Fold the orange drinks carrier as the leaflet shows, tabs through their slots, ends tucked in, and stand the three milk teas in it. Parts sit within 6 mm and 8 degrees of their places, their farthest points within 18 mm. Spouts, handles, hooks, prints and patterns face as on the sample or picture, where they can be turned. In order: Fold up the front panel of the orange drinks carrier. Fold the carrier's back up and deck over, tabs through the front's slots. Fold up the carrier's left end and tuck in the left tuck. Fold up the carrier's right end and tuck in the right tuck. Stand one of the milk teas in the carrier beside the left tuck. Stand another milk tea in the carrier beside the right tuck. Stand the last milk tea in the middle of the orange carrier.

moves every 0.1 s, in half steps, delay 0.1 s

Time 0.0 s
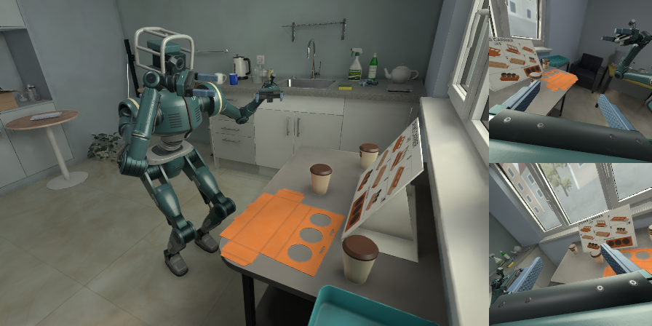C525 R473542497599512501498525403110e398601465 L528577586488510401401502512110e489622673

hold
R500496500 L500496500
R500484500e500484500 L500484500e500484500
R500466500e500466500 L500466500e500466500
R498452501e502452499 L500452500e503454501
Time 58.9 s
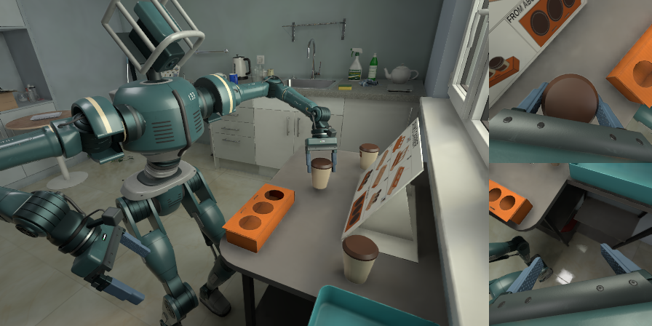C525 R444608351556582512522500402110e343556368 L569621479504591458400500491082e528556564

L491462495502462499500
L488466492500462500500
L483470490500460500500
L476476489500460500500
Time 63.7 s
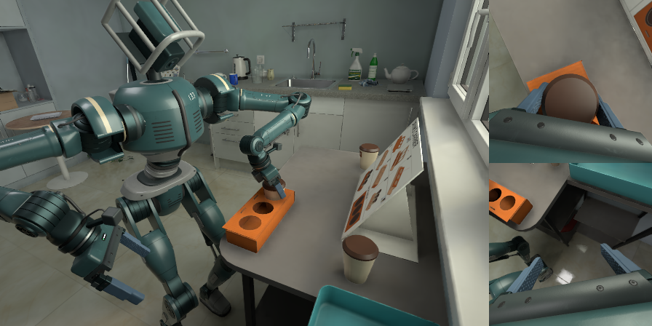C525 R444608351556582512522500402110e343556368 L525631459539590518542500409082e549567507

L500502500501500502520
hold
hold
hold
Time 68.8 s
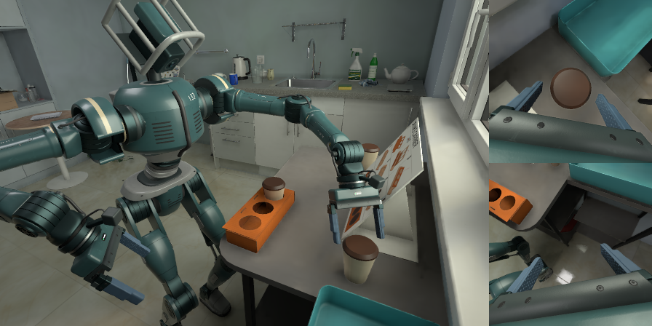C525 R444608351556582512522500402110e343556368 L568623379507586449401500487102e543565478

L504548472
L503532481
L502520488
L502510495
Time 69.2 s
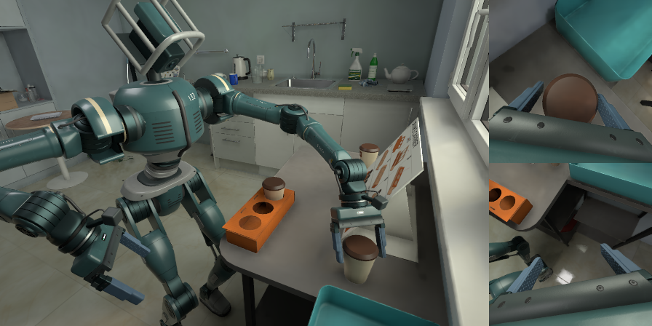C525 R444608351556582512522500402110e343556368 L568631375507586449401500487098e539570472

hold
hold
L500498500500500500496
hold
L500500500500500500496
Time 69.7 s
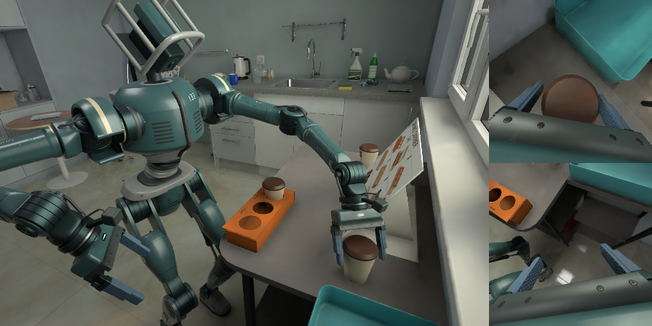C525 R444608351556582512522500402110e343556368 L568631374507586449401500487094e538570471

L500500500500500500496
hold
L500500500500500500496
hold
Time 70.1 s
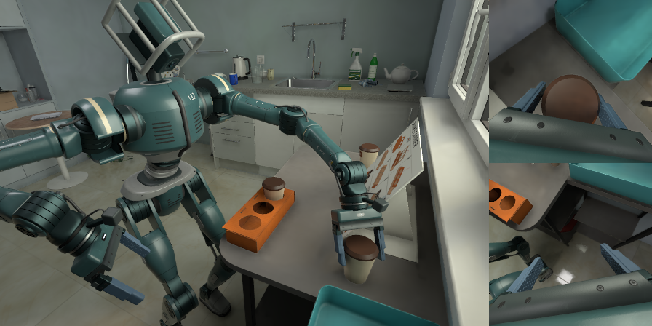C525 R444608351556582512522500402110e343556368 L568631374507586449401500487086e538570471

L500500500500500500496
hold
L500500500500500500496
hold
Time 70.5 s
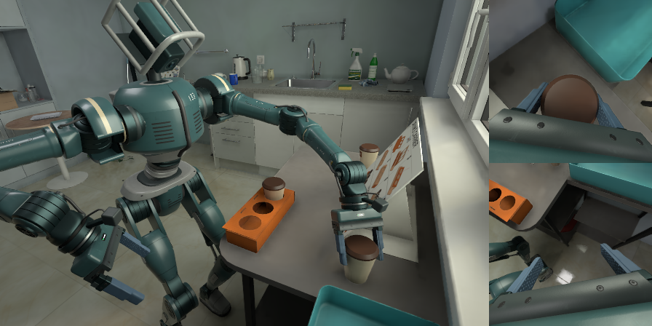C525 R444608351556582512522500402110e343556368 L568631374507586449401500487082e538570471

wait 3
L500484500
L500468500500498500500
L497444503500490500500
L490432508500480500500
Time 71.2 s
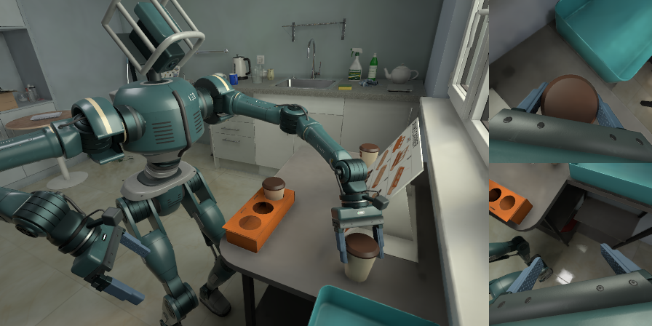C525 R444608351556582513522500402110e343556368 L568625375508586449401500484082e540567473

L481430517500472500500
L467440525500466500500
L459458530500462500500e514446529
L456472534500462500500e509454522
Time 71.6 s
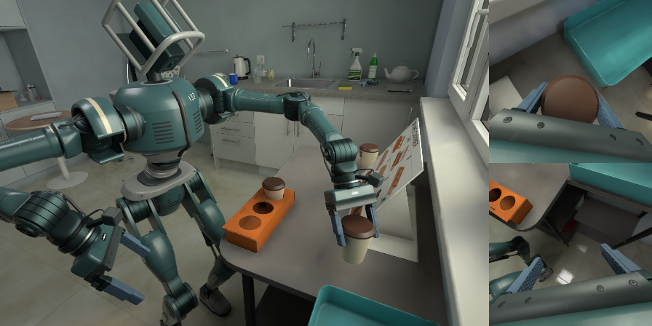C525 R444608351556582513522500402110e343556368 L562613379520585452407500462082e544555479

L451484538502462499500e505462517
L444490541502462499500e502470510
L440490543500462500500e500474506
L439490545501462502500e498478501
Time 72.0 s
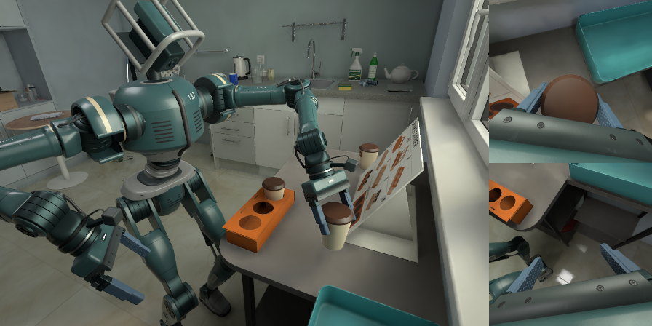C525 R444608351556582513522500402110e343555368 L551611387532585459421501439082e544549482

L437490546501462502500e495480493
L436494544500462500500e494484490
L436494544500462500500e491486484
L437496546501462502500e489488479
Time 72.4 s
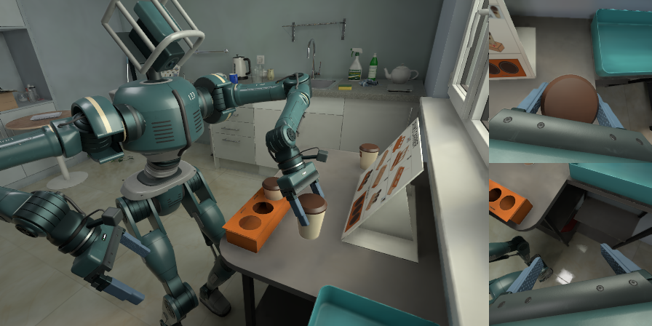C525 R444608351556582513522500402110e343556368 L538609397542585469440500420082e543545481

L437496546503462501500
L434498545502462499500
L434500545500462500500
L433500548500462500500
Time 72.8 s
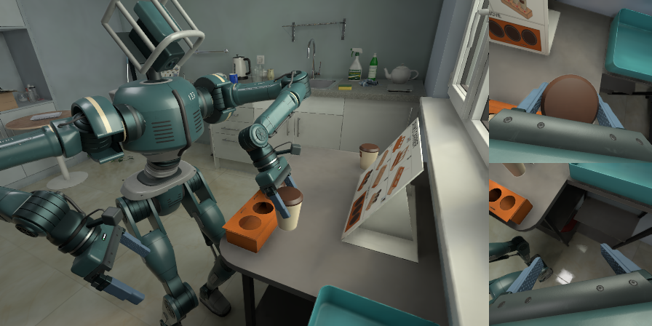C525 R444608351556582512522500402110e343555368 L526609405548585479461500408082e541544475

L435500547503462501500
L436500544502462499500
L441500540500462500500e476498463
L446502538500464500500e471488462
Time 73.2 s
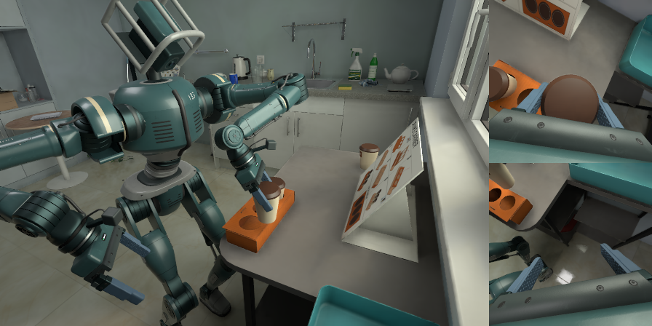C525 R444608351556582512522500402110e343556368 L513609415552585493487500401082e536544468

L457506531500470500500e474482470
L467512525500478500500e482492477
L480510515501488502500e491498489
L492504506
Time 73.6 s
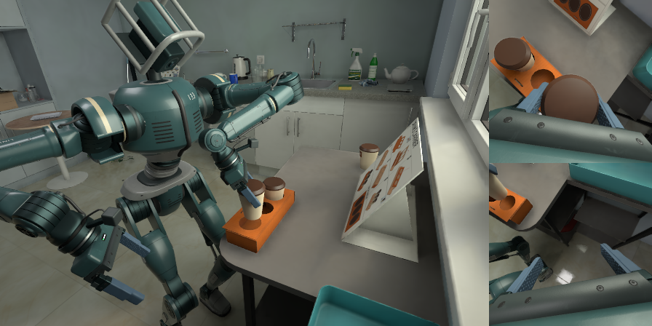C525 R444608351556582512522500402110e343556368 L504611421552586503506500400082e532542463

hold
L498498501
L498498501
hold
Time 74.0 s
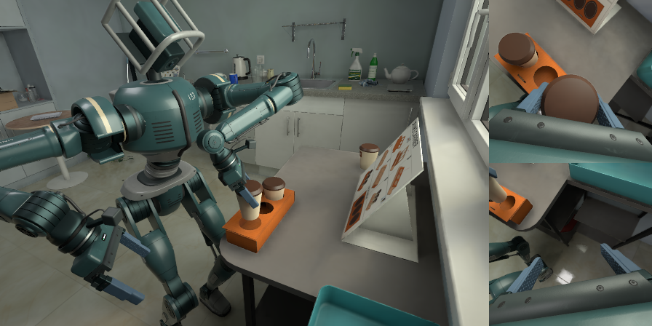C525 R444608351556582512522500402110e343556368 L504612421551586503507500400082e532542463

hold
hold
hold
L499498498
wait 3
L499508498
L497518499
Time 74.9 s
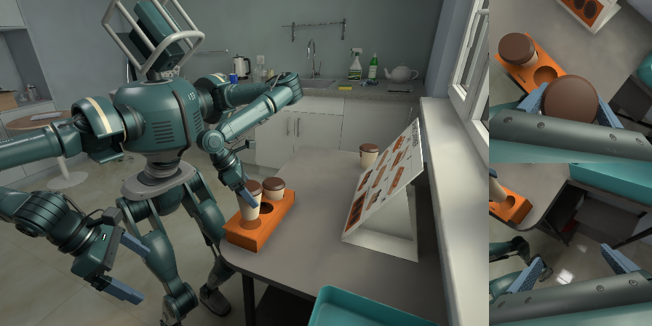C525 R444608351556582512522500402110e343556368 L504612421551586503507500400082e532543462

L497532497500502500500
L497540497
L497544499500502500500
L498544501
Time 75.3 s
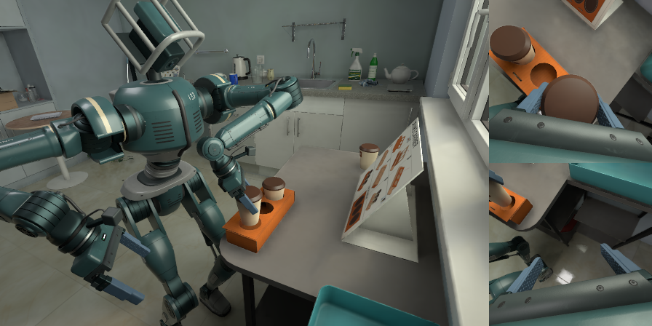C525 R444608351556582512522500402110e343556368 L503620420551586503506500400082e531547460

L500542500
L498538501
L500530500
L498522501
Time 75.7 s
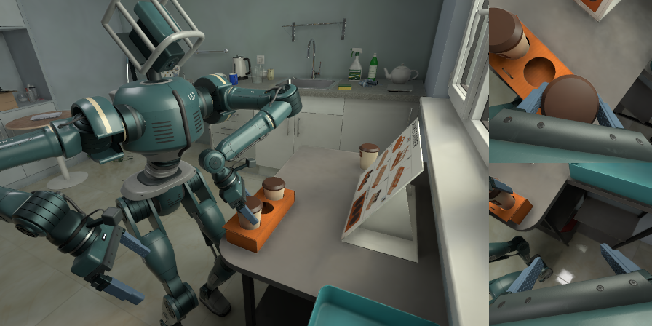C525 R444608351556582512522500402110e343556368 L503628420551586503506500400082e531552459

L499514498
L500510500
L500504500
hold
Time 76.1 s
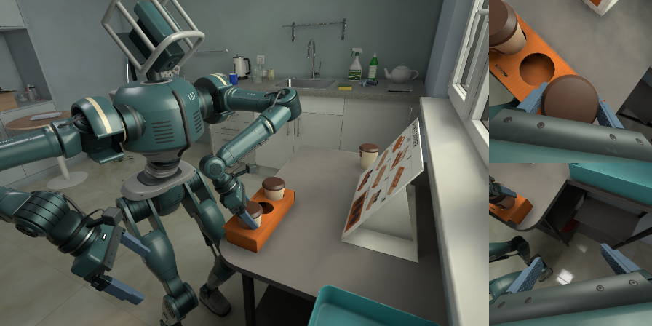C525 R444608351556582512522500402110e343556368 L503631420551586503505500400082e531554459

hold
L500500500
L501504502500500500520
hold
hold
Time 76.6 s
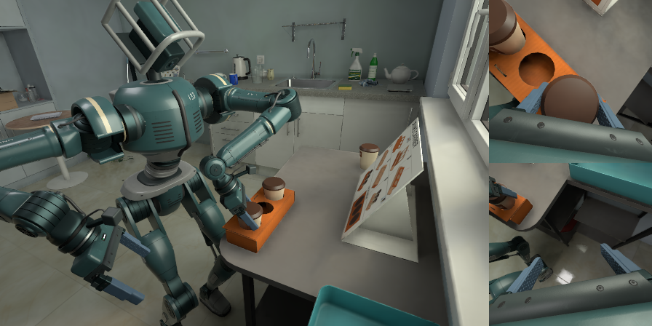C525 R444608351556582512522500402110e343556368 L503631420551586503506500400095e531554459

hold
L498496501500500500508
L491478499
L481458497
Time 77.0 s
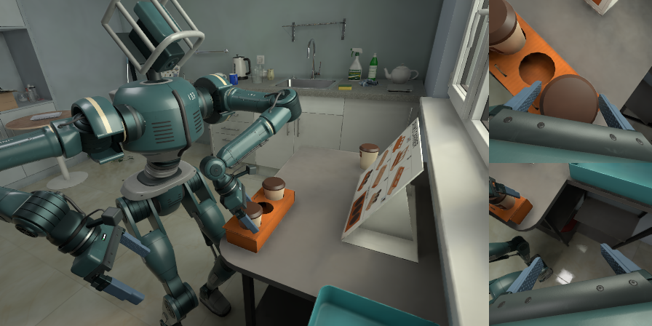C525 R444608351556582512522500402110e343556368 L503631420551586503506500400110e531553459

L477440501
L481432506
L501442519
L527460534500498500500
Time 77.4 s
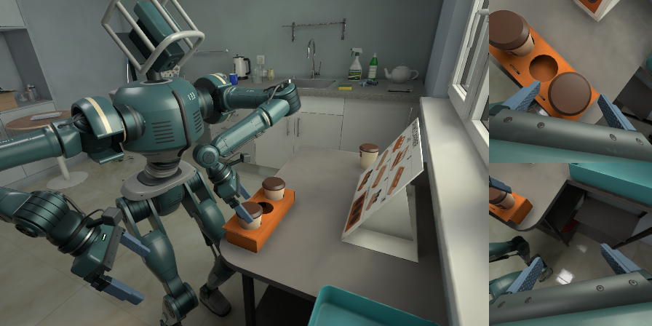C525 R444608351556582512522500402110e343556368 L499618421551586502505500400110e531547460

L556480550501496502500
L572492559501494502500e551482580
L581498564e553484595
L583500567501496502500e549488605
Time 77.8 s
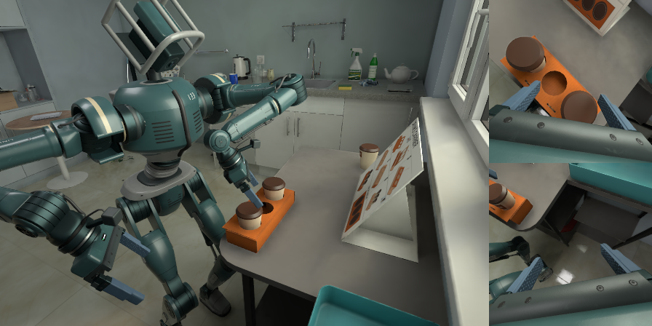C525 R444608351556582513522500402110e343555368 L511614432550586504508500400110e541543476

L583500567499494503500e540492611
L583500567
L583500567500496500500
L584498566501496502500
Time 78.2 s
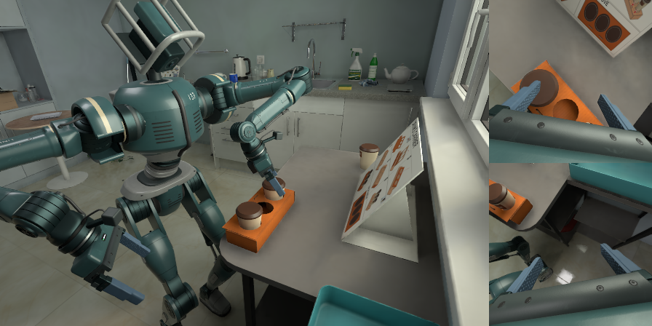C525 R444608351556582513522500402110e343556368 L528614446549587505511499401110e548542500

L584498566501494502500
L584500566501494502500e495506613
L582500565501494502500e488506611
L584498565e480510608
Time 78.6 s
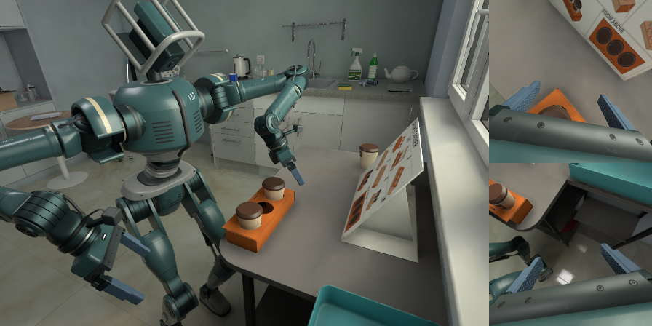C525 R444608351556582512522500402110e343555368 L546614460547588507515500401110e547544525

L584500566498496501500
L584500566500496500500
L584500566501494502500
L582498565501494502500
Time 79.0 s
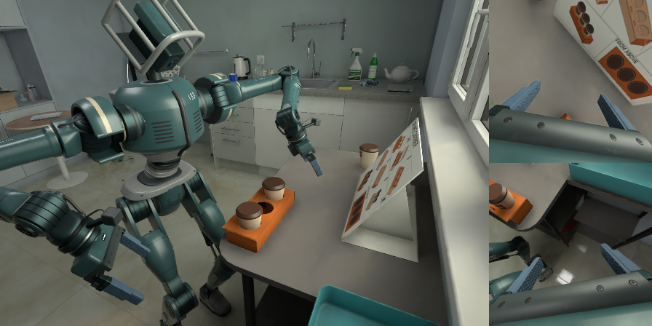C525 R444608351556582513522500402110e343556368 L564614474546588508517500402110e542548544

L582498565
L584500566500496500500
L584500565498496501500
L584500565499494503500
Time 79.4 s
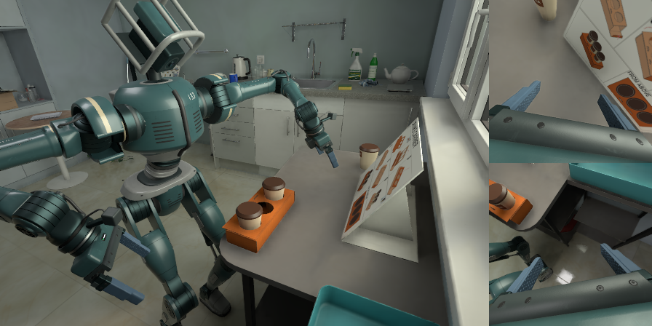C525 R444608351556582512522500402110e343556368 L581614488545589509521500402110e536553555

L584498566
L584498566500496500500
L584498565500496500500
L584500565500494500500
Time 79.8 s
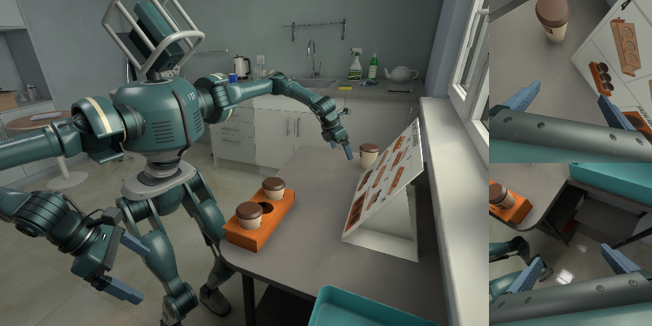C525 R444608351556582512522500402110e343556368 L601614504543590510524500403110e533555558

L584500565500494500500e506490489
L584500566501496502500e510486483
L584498566498496501500e516484476
L581498564498496501500e519492473
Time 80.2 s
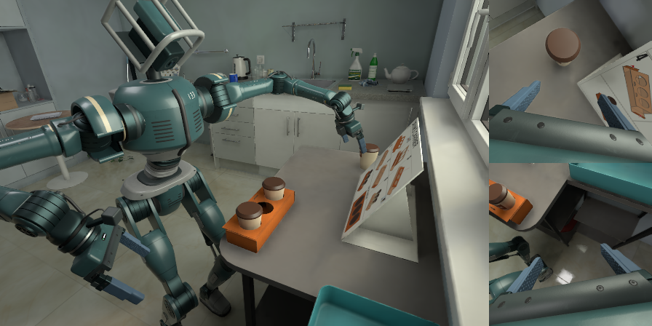C525 R444608351556582512522500402110e343555368 L616614516541590512527500404110e536552555

L567496550500496500500e519502473
L545500535e514504477
L525500518
L511498506
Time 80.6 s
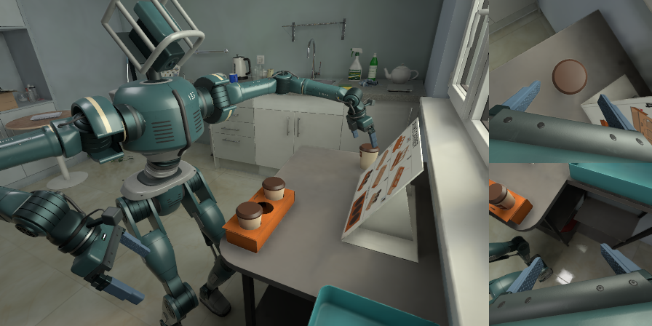C525 R444608351556582512522500402110e343556368 L628614526540591512529500404110e539552550

hold
hold
hold
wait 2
L508516503500500500496
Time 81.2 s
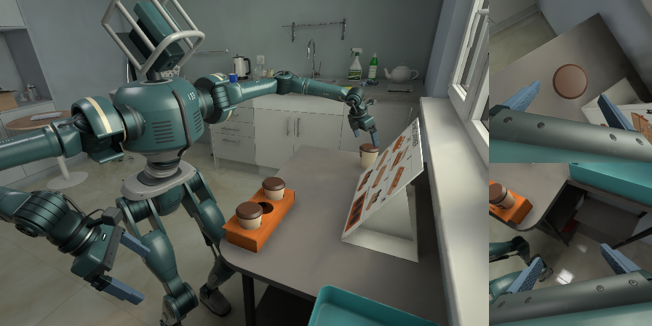C525 R444608351556582512522500402110e343556368 L629613526541591512529500404110e539552550

L515532505
L523552508500500500496
L528560510
L526558511500500500495
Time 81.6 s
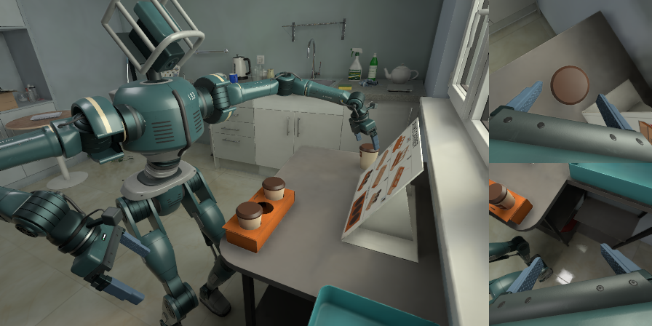C525 R444608351556582512522500402110e343556368 L633621527541591512529500404103e542555544

L523548508
L517534504
L510524502
hold
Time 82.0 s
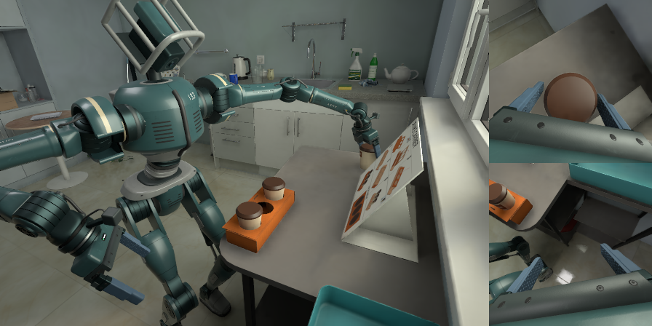C525 R444608351556582512522500402110e343556368 L637630529541591512529500404098e545559538

hold
L502500499
L500500500500500500496
L500500500
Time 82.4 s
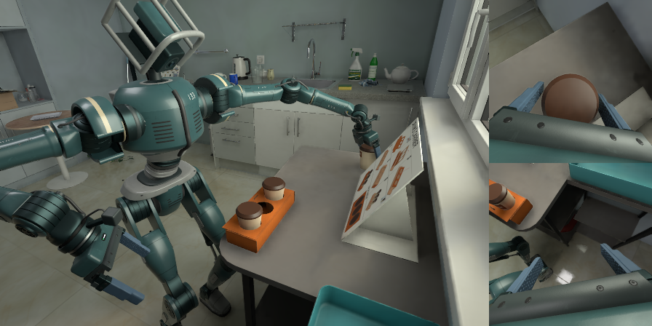C525 R444608351556582512522500402110e343556368 L637631529541591512529500404097e545559537

L500500500500498500496
L500500500
L500500500500500500496
hold
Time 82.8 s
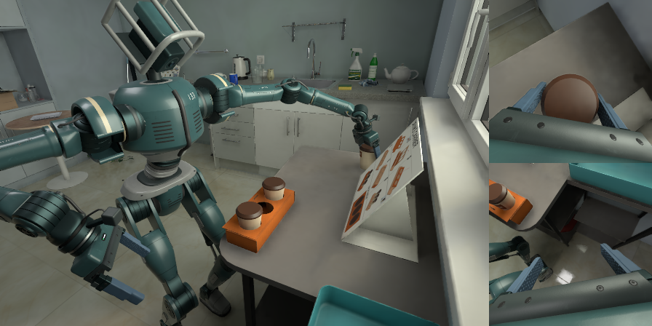C525 R444608351556582512522500402110e343556368 L637631529541591513530500405086e545559537

L500500500500500500496
hold
L500500500500500500496
hold
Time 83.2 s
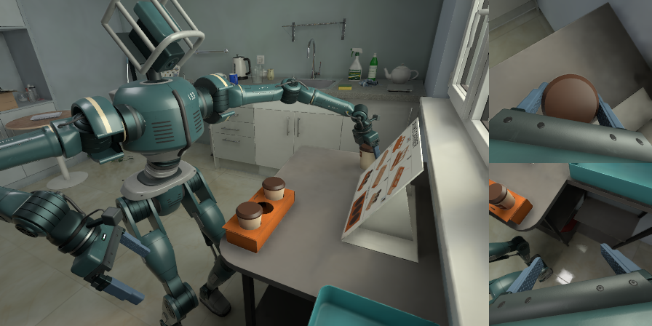C525 R444608351556582512522500402110e343556368 L637631529541591513530500405082e545559537

L500500500500500500496
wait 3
L500484500
L499464498
L497436497
L493414494
L490402491
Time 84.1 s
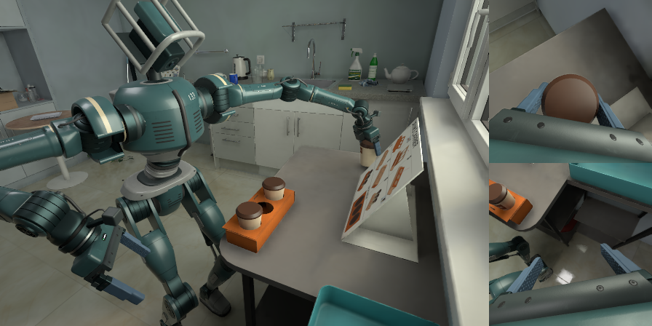C525 R444608351556582512522500402110e343556368 L637622528541591513530500405082e543555541

L486404488500498500500
L474416480
L461432473
L444452461500498500500
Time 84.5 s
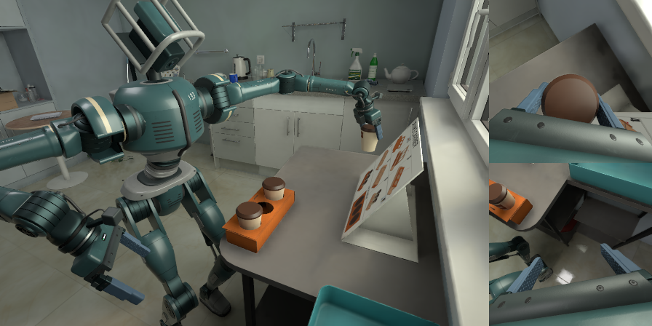C525 R444608351556582512522500402110e343556368 L632604525541591513531500405082e540550547

L432470451e478494535
L422484444
L416492440501498502500
L413496439
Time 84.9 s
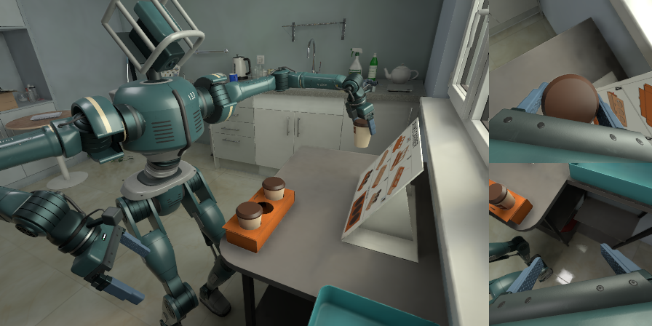C525 R444608351556582512522500402110e343555368 L616598514541590514532500405082e536550554

L413494437
L413494439500498500500
L413496439
L413496439499498503500
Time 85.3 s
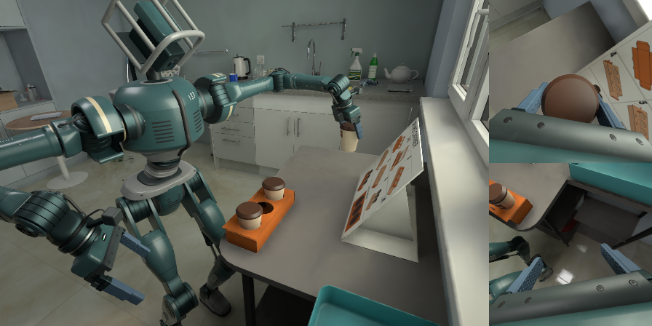C525 R444608351556582512522500402110e343555368 L600597502541590514533500406082e535551556

L413496439
L413496437501498502500e513482479
L413498437e516476471
L413498439e518476466
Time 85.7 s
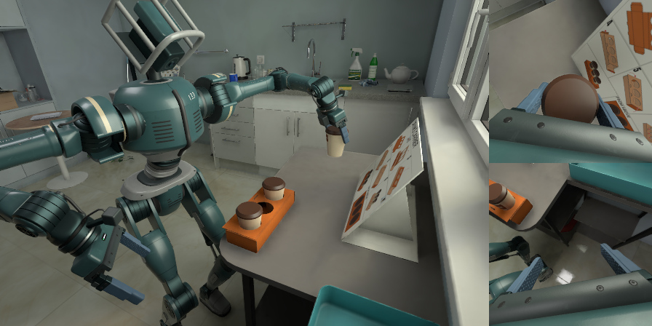C525 R444608351556582512522500402110e343555368 L580596488540590515534500406082e537548552

L413500439e520478461
L413502439501498502500e524472449
L413502439e523466442
L413502439500498500500
